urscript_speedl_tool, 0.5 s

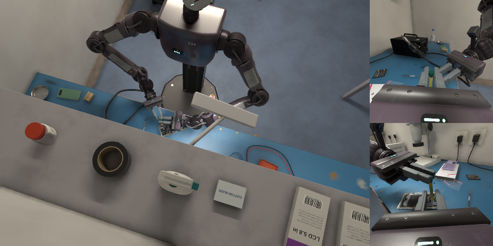R -150 1362 437, 37 32 -87, -92 0 -39, 20. L -134 1324 410, -98 18 11, 12 3 99, 13. Base. Camera 1459, 0 96 28, 100 0 0

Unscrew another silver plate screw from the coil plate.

speedl(in_tool([0.000, 0.000, 0.000, 0.00, 0.00, 0.00]), a=5) # right
rq_move(208) # right
speedl(in_tool([0.000, 0.000, -0.001, 0.00, 0.00, 0.00]), a=5) # left
rq_move(255) # left
set_base([0.000, 0.000, 0.000])
